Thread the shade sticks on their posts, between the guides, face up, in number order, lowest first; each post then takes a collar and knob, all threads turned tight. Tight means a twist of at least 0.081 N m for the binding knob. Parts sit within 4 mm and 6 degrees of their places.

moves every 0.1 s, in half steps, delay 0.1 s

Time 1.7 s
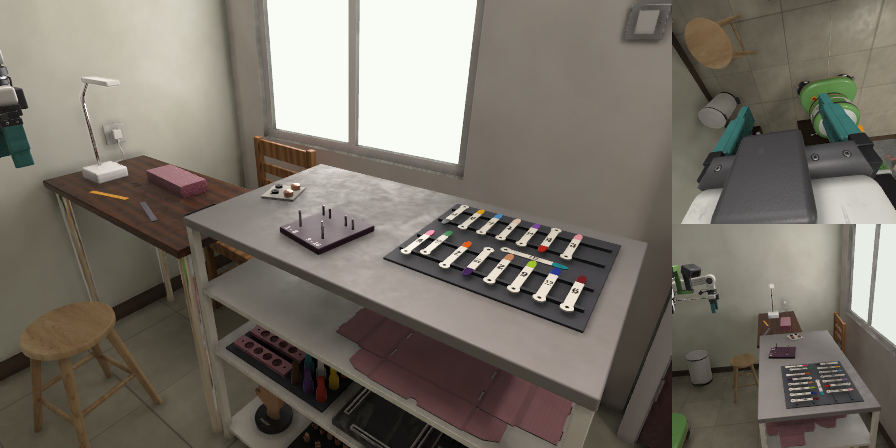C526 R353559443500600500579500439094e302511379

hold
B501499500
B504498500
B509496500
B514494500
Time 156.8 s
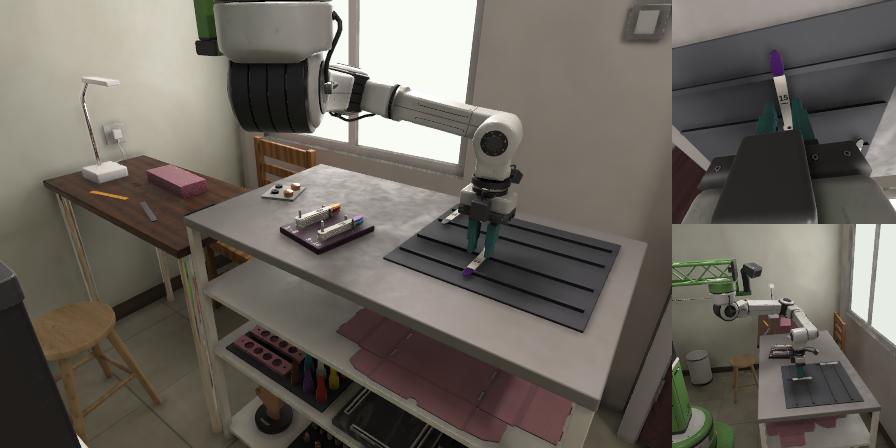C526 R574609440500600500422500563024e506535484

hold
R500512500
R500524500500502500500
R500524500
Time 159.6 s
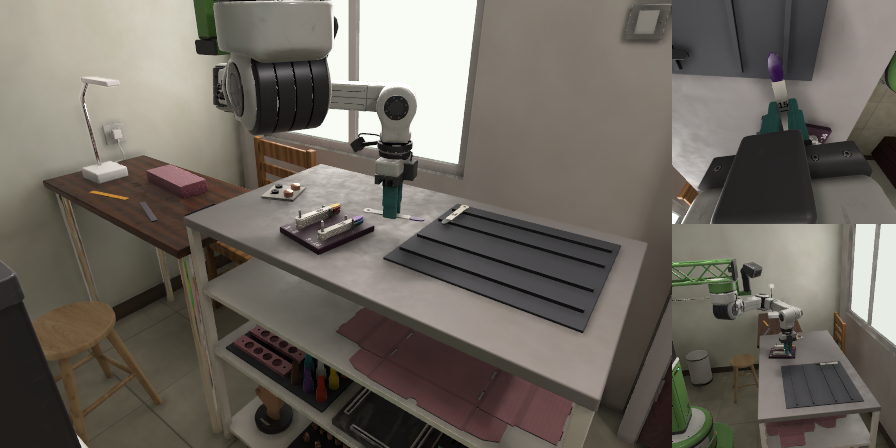C526 R529597462500600500464500407015e451533481

R426500535500410500500
R426500535500410500500
R426500535500414500500
R438502530500426500500
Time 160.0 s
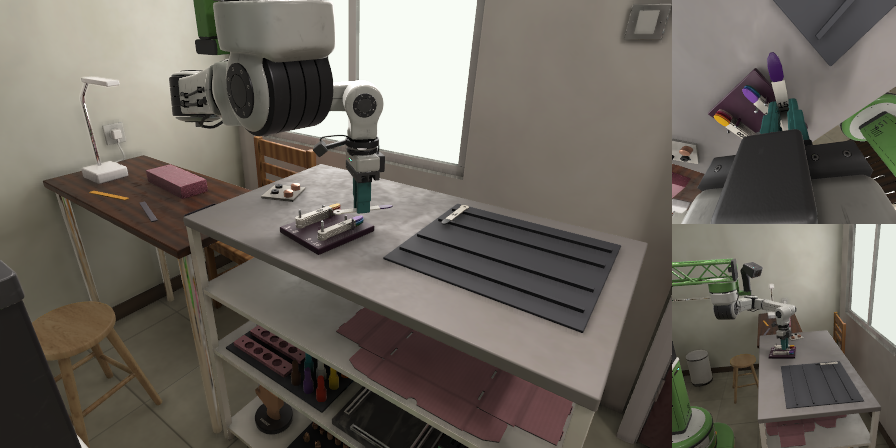C526 R513597470501600500529500404015e433535472

R452506523500440502500e458502467
R467512516500460502500
R481516509500478500500
R492514503500490500500
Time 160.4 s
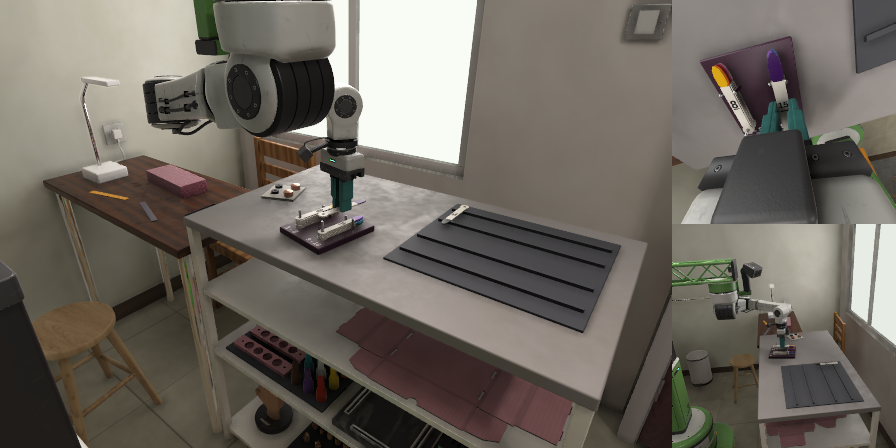C526 R504599475500600500563500423015e423537464

R498508500
R500504500
hold
hold
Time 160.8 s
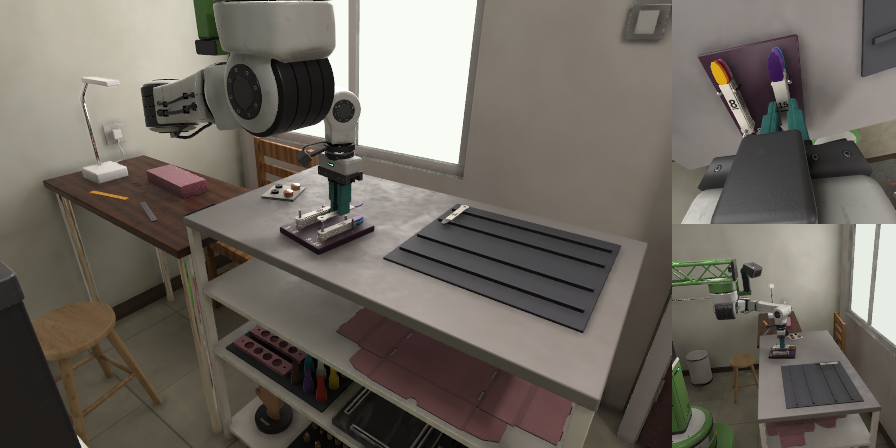C526 R504601475500600500566500424015e422538463

hold
R502502500
R500504500
R500508500
R500510500
R500512500
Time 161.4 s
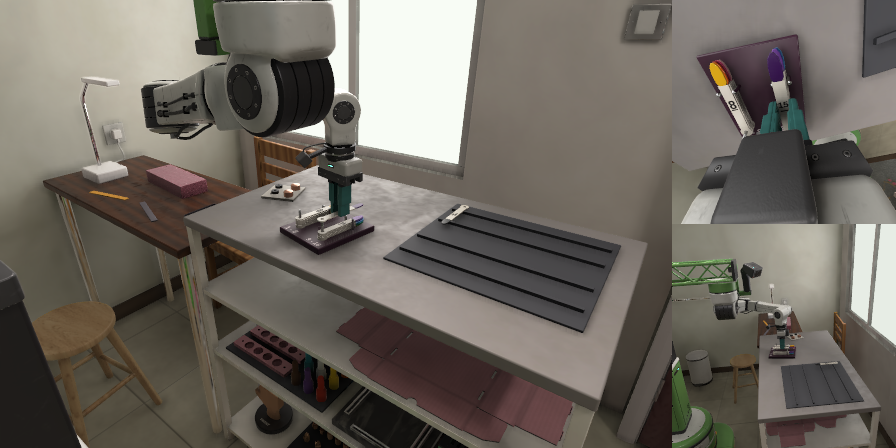C526 R504602475500600500565500424015e422539463

R500510498
R500510498
R500510500
R500512500
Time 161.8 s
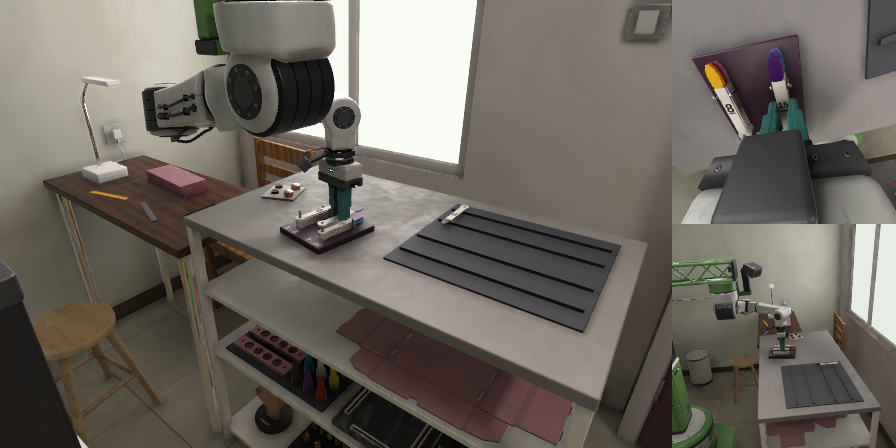C526 R504605475500600500565500424015e422541462

R500512500
R500510500
R500510500
R500512498
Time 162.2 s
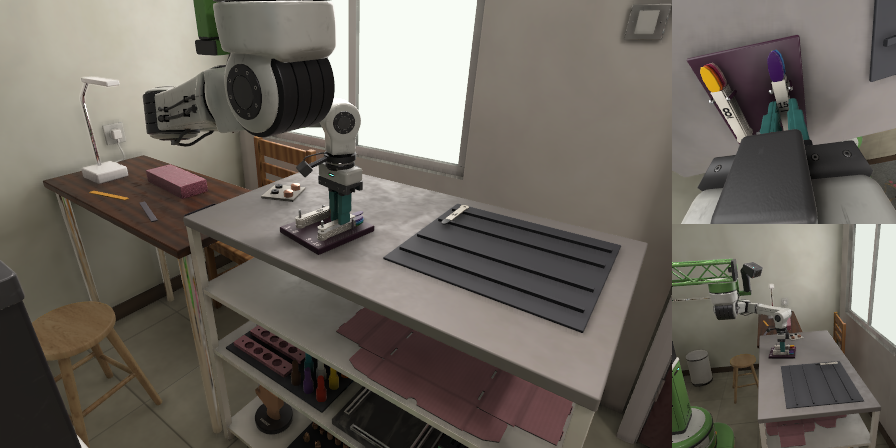C526 R504607475500600500565500424015e422542462

hold
R500502500
hold
hold
R500500500500500500510
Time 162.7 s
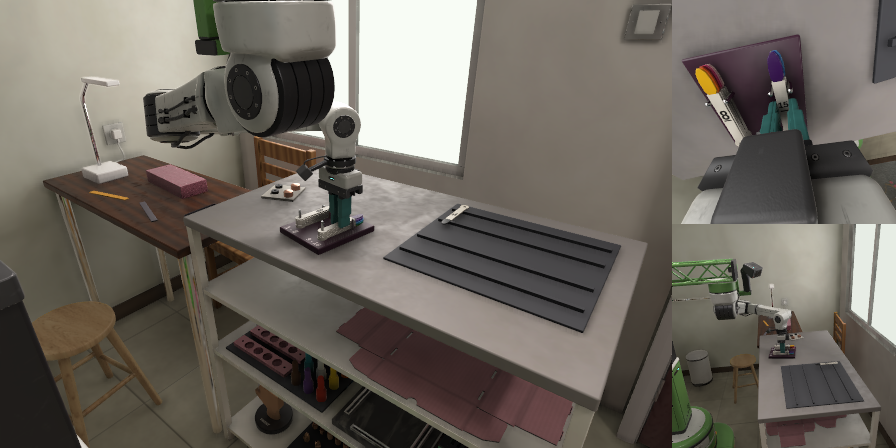C526 R504609475500600500565500424015e422543462

R500500500500500500509
hold
hold
hold
hold
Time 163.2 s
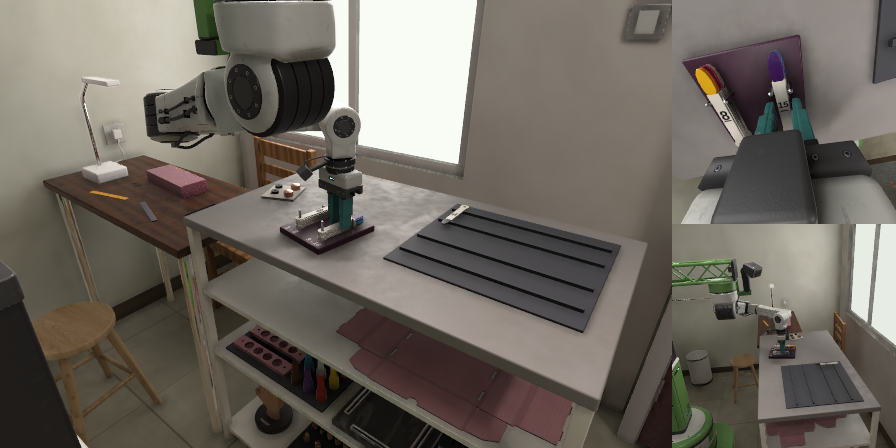C526 R504609475500600500565500424024e422543462

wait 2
R500484500
R502468500500502500500
R512452503500514500500
R527446508500532500500
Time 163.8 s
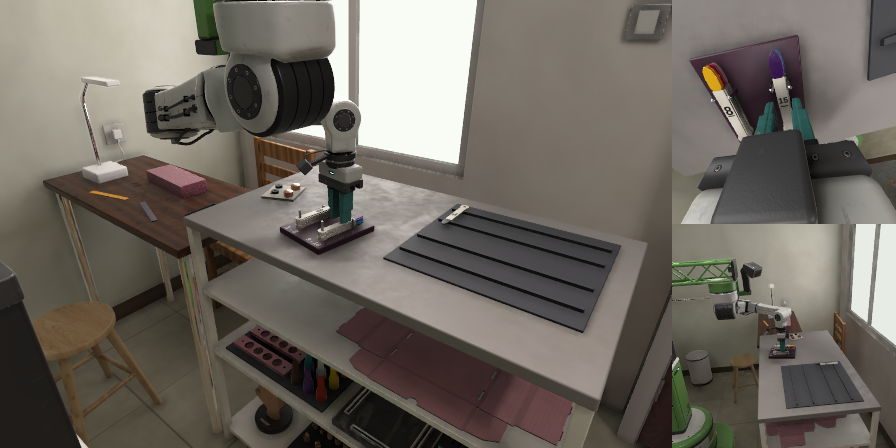C526 R504605475500600500564500423024e422541462

R549458515500558500500
R568480519500580500500e566470555
R578494523500590500500e576474557
R578498525500592500500
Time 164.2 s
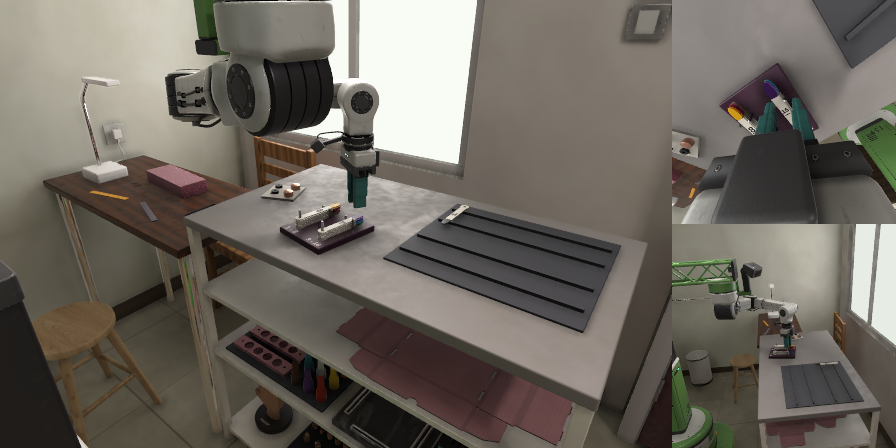C526 R515597478500600500523500403024e431535471

R578498525500592500500e575514539
R580498524500592500500e575524533
R578500523500592500500e574508531
R578500523500592500500e578490531
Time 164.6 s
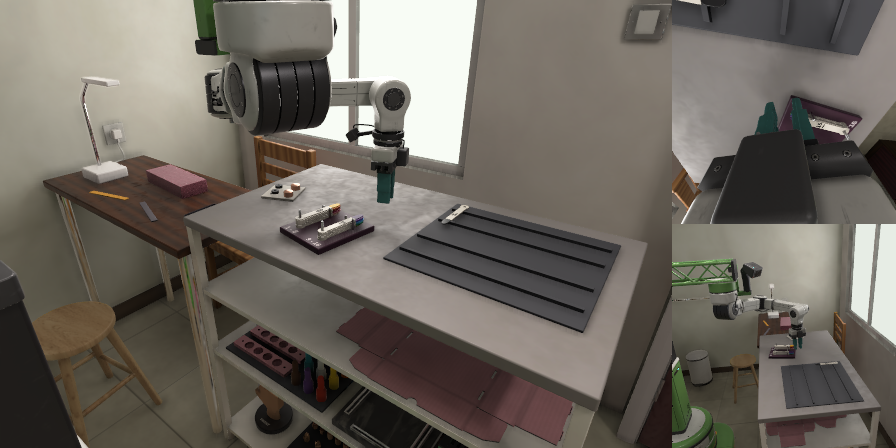C526 R532597484500600500457500410024e448535480

R578500525502592500500e576486527
R578500525502592498500e578484523
R578498525500592498500
R578498523500592500500
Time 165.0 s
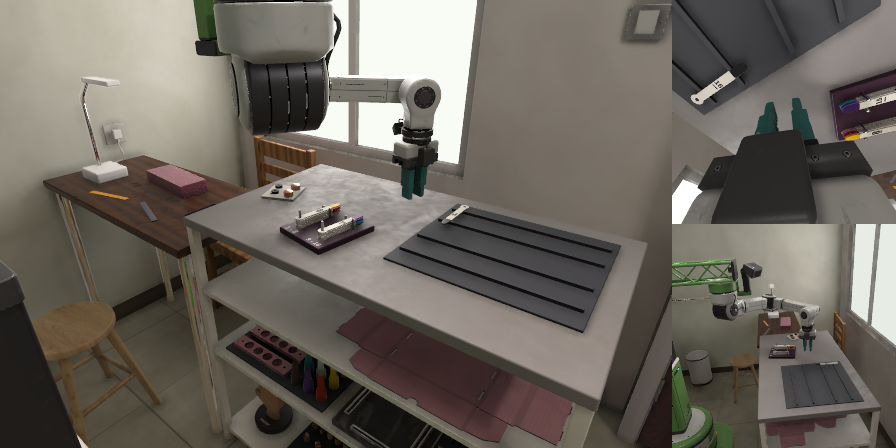C526 R549597489500600500410500456024e464533485

R578498525502592500500
R578500525502592500500e581490506
R578506525500594500500e580492502
R574516521500590498500e578502498
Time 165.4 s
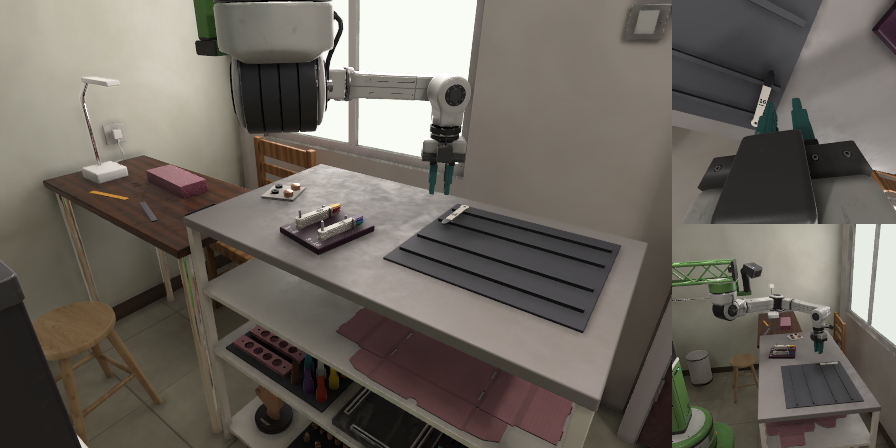C526 R566597494499600500402499522024e482531488

R555534516500568498500
R535546512502542498500
R516544505502522500500
R506532502
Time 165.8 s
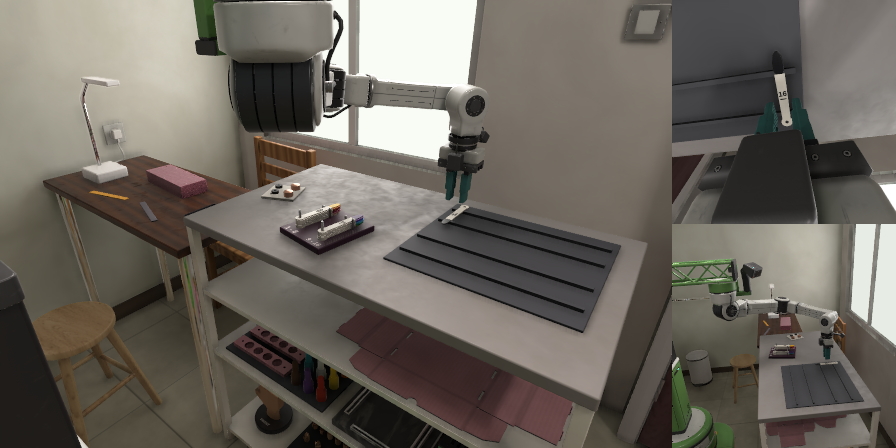C526 R576605497500600500421500561024e494534487

R502518500
R498510500
R498504500
R500502500
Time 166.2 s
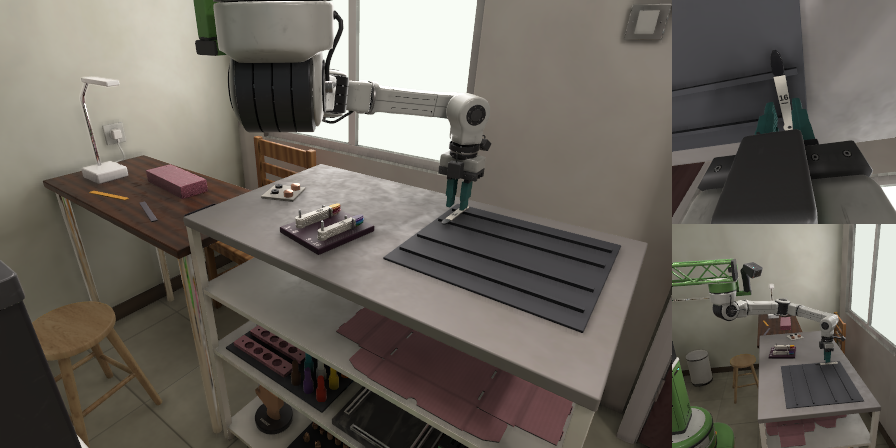C526 R576609497500600500422500563024e496537486

hold
hold
hold
R500512500
R500524500500502500500
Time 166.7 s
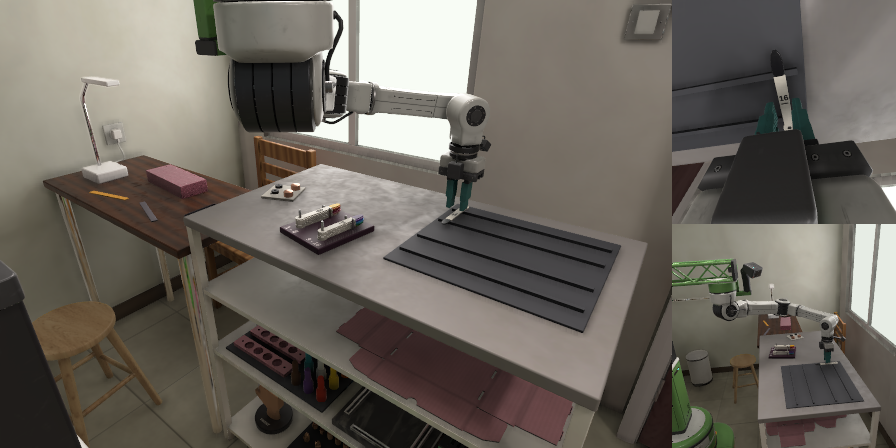C526 R577609497500600500422500563024e496537486

R500524500
R500516500500500500487
hold
hold
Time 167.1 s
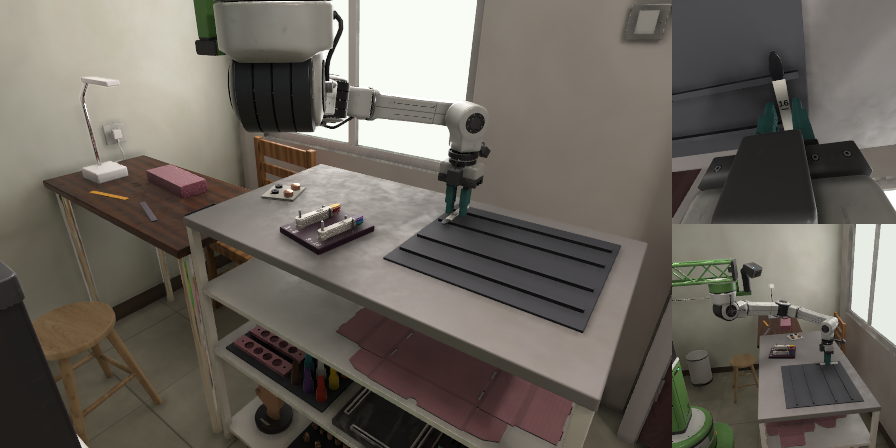C526 R577614497500600500422500563024e496539485

hold
hold
hold
R500498500500500500495
R500486500500500500504
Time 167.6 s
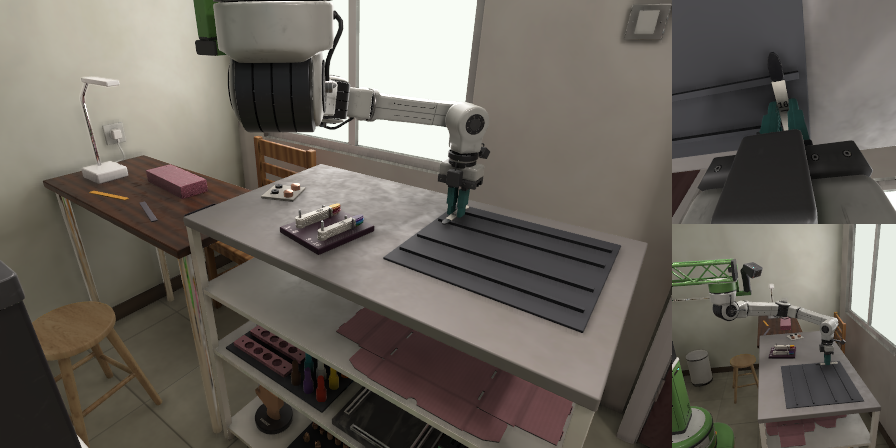C526 R577614497500600500422500563015e496540485

R500468498
R494446496500492500500e488468507
R483434493500480500500e479458510
R461438489500454500500e455466509
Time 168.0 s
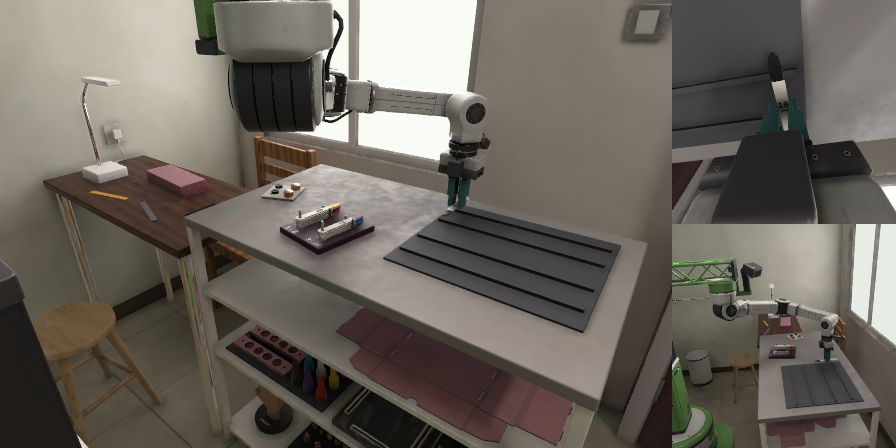C526 R576606497500600501420500560015e495536486

R439452482498430500500e434480507
R426472477498416500500e424490503
R424490475500412500500
R422500475500410500500
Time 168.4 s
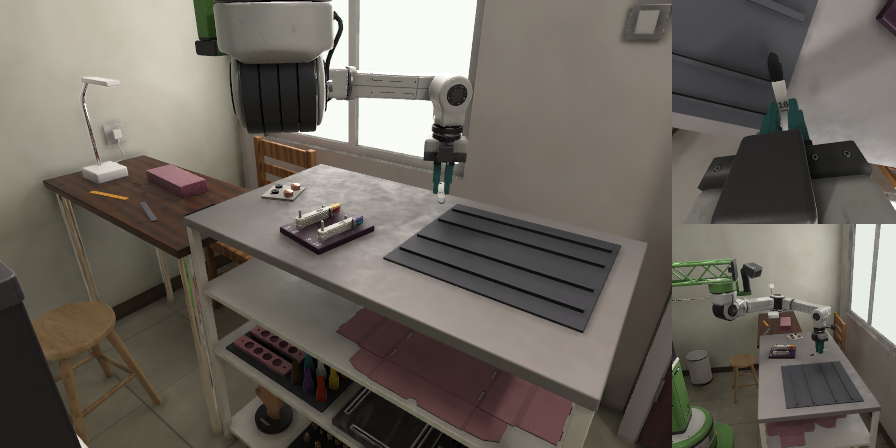C526 R563597493500600500401500513015e483531488

R422500475498408500500
R424500475498408500500e423510485
R424500475500410500500e427504483
R422500475500410500500e426504479
